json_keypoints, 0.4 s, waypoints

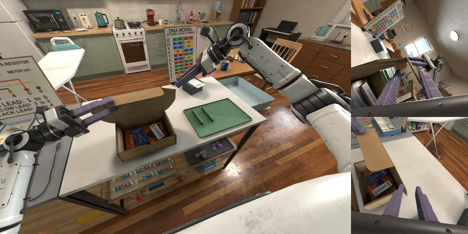R 602 -185 251, 36 61 -71, 86 -51 0, 31. L 543 102 237, 32 -95 7, -29 -2 96, 45. Base. Head -17 46. Camera 147 -24 520, 67 -21 -72, -30 -96 0
{"right": {"points": [558.7, -257.8, 335.9, 580.4, -172.1, 251.0, 624.2, -198.2, 251.1]}, "left": {"points": [504.7, 215.6, 227.7, 533.5, 101.4, 267.8, 552.3, 102.9, 205.4]}, "base": [0.0, 0.0, 0.000], "head": [-0.301, 0.798]}

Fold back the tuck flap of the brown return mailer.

{"left": {"points": [493.1, 235.0, 241.6, 529.8, 121.9, 289.4, 535.9, 121.8, 199.6]}, "head": [-0.300, 0.795]}
